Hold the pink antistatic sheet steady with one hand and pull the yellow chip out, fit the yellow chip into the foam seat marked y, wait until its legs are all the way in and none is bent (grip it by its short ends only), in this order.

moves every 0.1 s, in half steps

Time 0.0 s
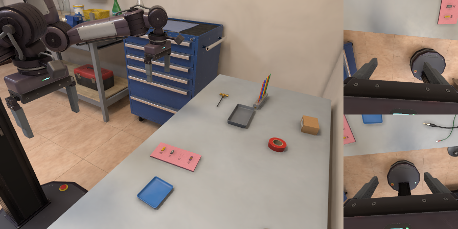C533 R431579357500600500448500415110e344552358 L487592455500600500448500415110e398553454

R496498499 L496498499500500500460
R511492499495496490500 L499494497500502494460
R530484499489488475500 L503490492502504482460
R552472501483480463500 L505486485500506468500
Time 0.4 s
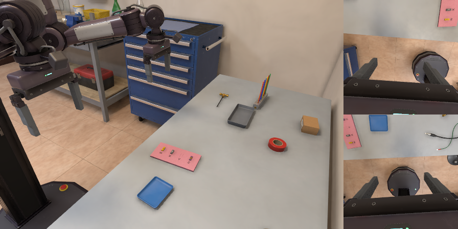C533 R436577357512599495453501412110e344552356 L488590454509600500446505416106e395554454

R577458504481472456500 L508478477497510459500
R596446509480464453500 L512470470494512449460
R610440511478458453500 L516466465490514442460
R585452510483466463500 L510474476491512457462
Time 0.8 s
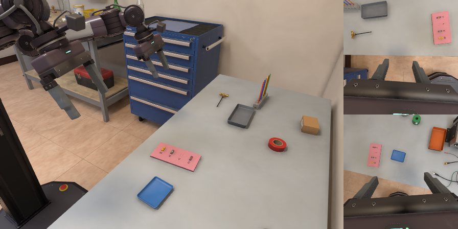C533 R457565359547588488479498402110e349550346 L491584448545589492444522420048e380555445

R537476504 L503488491e480498485
L501496498499500496500e503504524
R499498502 Le506504532
Le511502531
